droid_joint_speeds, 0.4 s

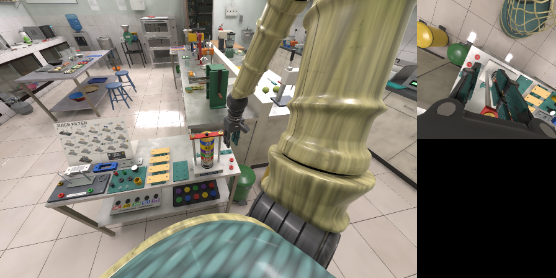R joints 164 19 -31 136 -20 -22 1, 425 -476 290, -1 1 -100, 31 95 1, 34. Torso joints 710. Base. Head -41 44. Camera 112 -54 803, 55 -47 -69, -65 -76 0

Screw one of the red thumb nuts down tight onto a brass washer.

[-0.47, 0.27, -0.04, -0.04, -0.39, 0.50, -0.28, 0.70, 0.004, 0.000, 0.000, 0.000, 0.00, 0.00]
